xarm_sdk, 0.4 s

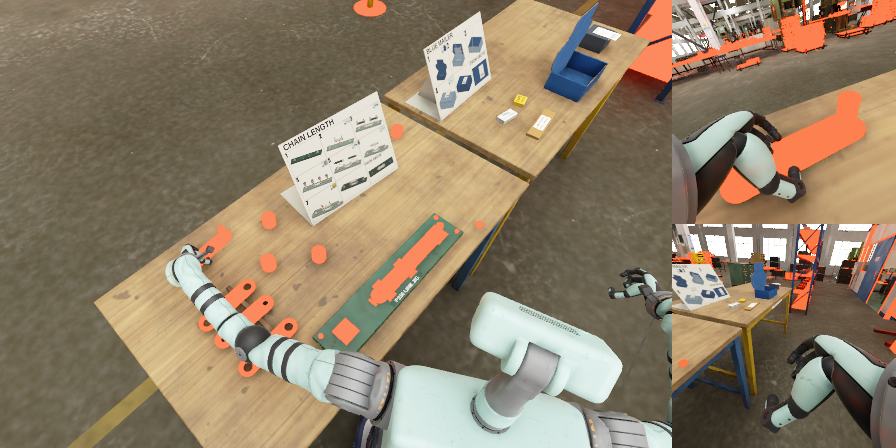R 467 -349 1052, 37 52 -77, 82 -58 0, 32, tips 13 8 92, 13 70 92, 5 36 62. L 408 795 855, 46 -22 -86, -42 -91 0, 27, tips 13 -13 92, 13 -67 92, 5 -38 53. Base. Camera -124 235 1916, 57 13 -81, 22 -97 0
right.set_servo_cartesian([467.2, -349.3, 1052.0, 179.7, -40.1, 55.1])
right.set_gripper_position(342)
right.move_thumb(13.1, 8.0, 91.8)
right.move_index(12.6, 69.8, 92.3)
right.move_middle(5.1, 36.1, 62.0)
left.set_servo_cartesian([408.1, 795.1, 855.0, 179.8, -30.8, -24.9])
left.set_gripper_position(288)
left.move_thumb(13.1, -12.6, 92.2)
left.move_index(12.9, -67.2, 91.8)
left.move_middle(5.4, -37.9, 52.8)
base.move(0.0, 0.0, 0.0)

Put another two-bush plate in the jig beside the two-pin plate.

right.set_servo_cartesian([466.9, -349.9, 1051.7, 179.7, -40.1, 55.0])
right.set_gripper_position(346)
right.move_thumb(12.9, 7.0, 92.0)
right.move_index(12.6, 69.9, 92.2)
right.move_middle(5.1, 36.6, 61.3)
left.set_servo_cartesian([407.6, 795.0, 884.7, 180.1, -31.2, -25.0])
left.set_gripper_position(129)
left.move_thumb(14.4, -30.5, 86.0)
left.move_index(16.1, -48.8, 85.1)
left.move_middle(5.4, -38.0, 52.6)
base.move(0.0, 0.1, 0.0)
